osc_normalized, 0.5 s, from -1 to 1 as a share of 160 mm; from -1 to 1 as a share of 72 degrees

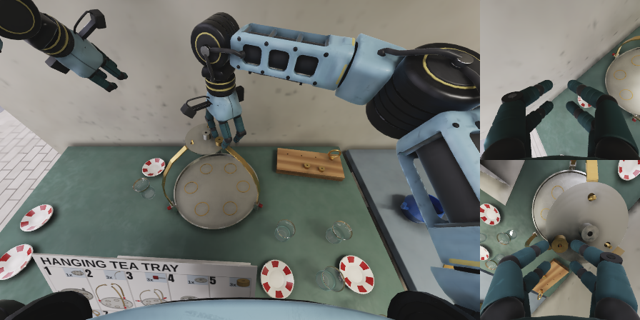R 469 39 300, 0 0 -100, 83 56 0, 30, tips 18 -23 131, 19 23 131, -19 23 131, -19 -23 131. L 579 327 409, 64 0 -77, -54 -71 -45, 21, tips 19 18 131, 19 -18 131, -19 -18 131, -19 18 131. Base. Head 0 52. Camera 129 2 635, 61 0 -79, 0 -100 0

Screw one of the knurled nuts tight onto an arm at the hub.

[0.000, 0.000, 0.000, 0.000, 0.000, 0.000, 0.69, 0.000, 0.062, -0.012, 0.000, -0.076, -0.022, 0.000, -0.074, -0.015, 0.000, 0.071, -0.017, 0.000, 0.000, 0.000, 0.000, 0.000, 0.000, 0.63, 0.000, 0.000, 0.000, 0.000, 0.000, 0.000, 0.000, 0.000, 0.000, 0.000, 0.000, 0.000, 0.000, 0.000, 0.000, 0.000, 0.000]
